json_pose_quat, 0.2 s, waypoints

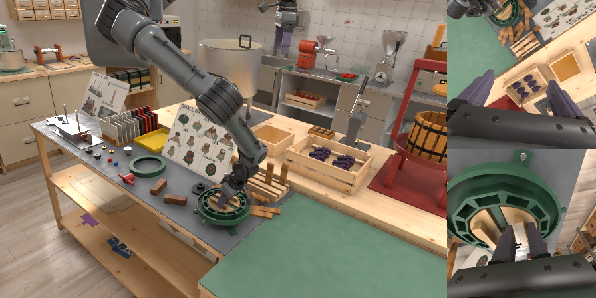R 344 -190 94, -31 29 -91, -70 -71 0, 26. L 546 9 637, 0 0 -100, 0 100 0, 94. Base. Camera 226 -1131 817, 10 88 -46, 99 -9 5
{"right": {"position": [0.344, -0.190, 0.094], "rotation": [0.080, -0.904, 0.369, 0.201], "gripper": 0.026}, "left": {"position": [0.546, 0.009, 0.637], "rotation": [0.000, 0.000, 1.000, 0.000], "gripper": 0.094}, "base": [0.000, 0.000, 0.000]}

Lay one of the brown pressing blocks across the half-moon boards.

{"right": {"position": [0.338, -0.194, 0.116], "rotation": [0.081, -0.906, 0.365, 0.198], "gripper": 0.048}, "left": {"position": [0.546, 0.008, 0.637]}}
